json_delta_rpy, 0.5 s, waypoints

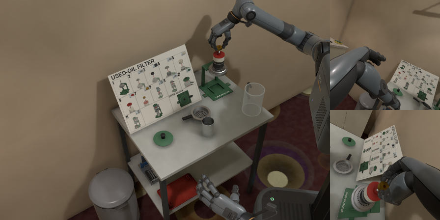R 491 -451 1012, 1 -1 -100, 96 29 0, 20, tips 17 30 123, 25 66 124, 6 66 124, -14 42 56. L 455 295 991, 23 -92 -31, -92 -10 -38, 96, tips 17 13 122, 29 -106 123, 6 -107 125, -18 -107 121. Base. Camera 478 924 1978, 15 -69 -71, -99 -16 -6

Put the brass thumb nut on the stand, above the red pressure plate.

{"right": {"position": {"x": -0.7, "y": -0.4, "z": -8.7}, "grip": 0.05, "thumb": {"thumb_x": 3.8, "thumb_y": 27.1, "thumb_z": -11.0}, "index": {"index_x": -1.0, "index_y": -15.1, "index_z": -5.0}, "middle": {"middle_x": 0.0, "middle_y": -14.9, "middle_z": -6.0}, "ring": {"ring_x": 0.1, "ring_y": 0.0, "ring_z": -0.1}}, "left": {"position": {"x": 0.1, "y": 0.1, "z": -0.1}}, "base": {"forward": 0.1, "left": 0.0, "turn_left": 0.0}}
